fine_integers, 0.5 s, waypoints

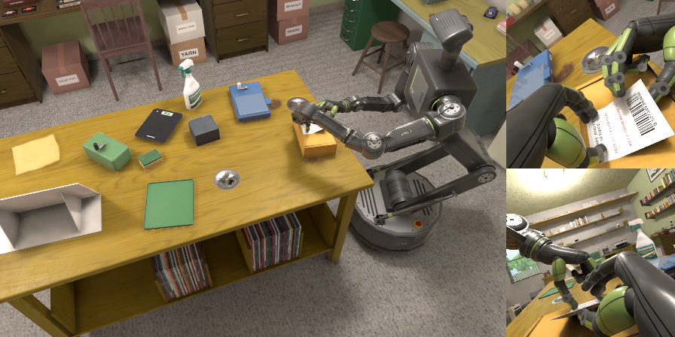R 499 -7 871, 56 79 -24, 76 -38 53, 24, tips 12 27 124, 23 65 126, 6 66 124, -10 42 59, -22 40 54. L 572 21 849, -12 -4 -99, -27 96 -1, 38, tips 15 -20 124, 23 -74 126, 7 -72 125, -10 -40 66, -21 -39 59. Base. Camera 764 1362 2125, 3 -65 -76, -100 -1 -3
49946,-734,87074,-16653,-15917,-17725,2360,1236,2672,12358,2328,6467,12597,608,6598,12450,-989,4173,5890,-2202,4032,5381,57217,2091,84894,4068,-29902,393,3844,1493,-1969,12413,2328,-7385,12569,682,-7241,12459,-992,-3999,6590,-2131,-3921,5941,0,0,0

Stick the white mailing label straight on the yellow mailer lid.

49246,-886,87162,-16638,-15930,-17726,3567,1781,1719,12429,2345,6736,12484,605,6730,12459,-984,4124,6406,-2138,3930,5897,57148,2268,84491,4207,-29815,297,4166,1497,-1965,12469,2327,-7444,12593,622,-7892,12717,-955,-3986,6545,-2110,-3921,5945,-5,10,0
